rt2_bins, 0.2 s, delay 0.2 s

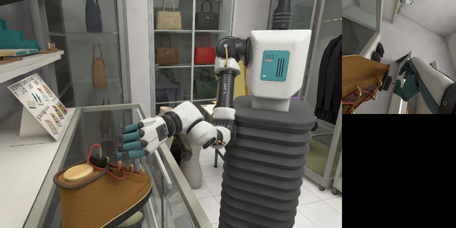R 625 -305 200, 51 -83 -22, 86 49 16, 5, tips 18 33 106, 18 62 108, 6 44 73, -10 40 66, -21 40 59. Base. Camera 998 20 446, -86 -41 -31, -43 90 0

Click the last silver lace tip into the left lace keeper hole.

0 121 126 135 148 147 126 241 128 128 128 128 128 128 128 128 129 128 128 128 128 128 128 128 128 128
